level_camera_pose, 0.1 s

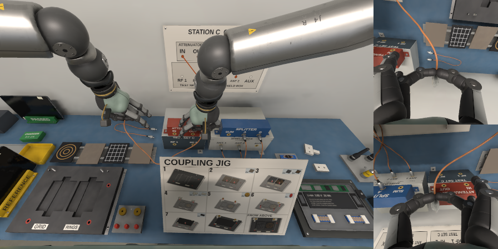R 55 432 351, 0 98 18, -100 0 -1, 0, tips 0 -10 129, 23 77 145, 0 6 131, -23 77 145. L -218 393 365, 0 98 18, -100 0 1, 0, tips 0 10 129, 23 -79 145, 0 -6 131, -23 -80 145. Base. Head 0 49. Camera 648, 0 75 66, 100 0 0
R514608338500598518400500499000t500500500i500500500m500500500r500500500 L445598341500598518400500501000t500500500i500500500m500500500r500500500 B500500500 E500500

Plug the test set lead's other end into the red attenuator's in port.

R509621335499599515400499499000t500511493m500481486r500501500 L441601339500599517400500502000t500489492m500517488
